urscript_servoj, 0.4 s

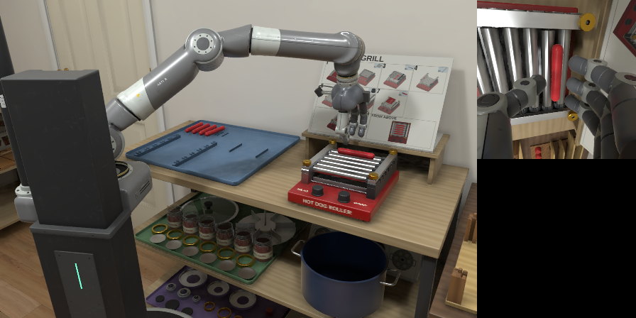R joints 56 51 -36 53 12 92 -90, 341 -694 168, 22 -9 -97, 90 -38 24, 27, tips 0 -26 176, 30 24 179, 0 24 178, -30 24 178. Torso joints 696. Base. Camera -938 -619 620, 90 20 -39, 20 -98 -5
servoj([0.9786, 0.8916, -0.6214, 0.9177, 0.2136, 1.6009, -1.5790])
rq_move(209)
set_thumb([0.000, -0.026, 0.176])
set_index([0.030, 0.024, 0.179])
set_middle([0.000, 0.024, 0.178])
set_ring([-0.030, 0.024, 0.178])
set_torso([0.696])
set_base([0.000, 0.000, 0.0000])

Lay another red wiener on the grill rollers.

servoj([0.9722, 0.8910, -0.6250, 0.9197, 0.2070, 1.6056, -1.5725])
set_index([0.030, 0.023, 0.178])
set_ring([-0.030, 0.023, 0.178])
